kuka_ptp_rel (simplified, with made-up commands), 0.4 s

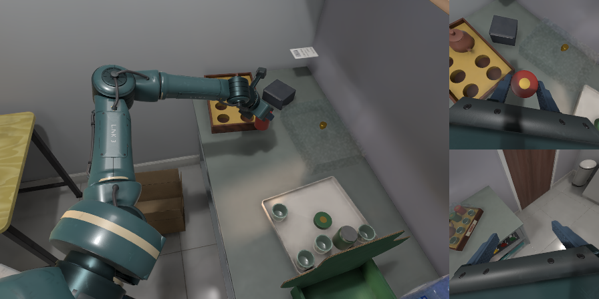R joints -8 89 26 132 -113 66 45, 455 -351 934, 77 2 -63, 3 -100 1, 110. L joints 67 126 -87 93 -104 41 42, 192 786 816, 30 56 -78, 87 -49 -1, 51. Torso joints 215. Base. Camera 275 107 1479, -18 58 -79, 95 33 2

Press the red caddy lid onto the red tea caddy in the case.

L: PTP_REL {A1 2.51, A2 -3.49, A3 -5.63, A4 -15.51, A5 5.60, A6 -2.62, A7 -6.12}
L: GRIP(40.8)
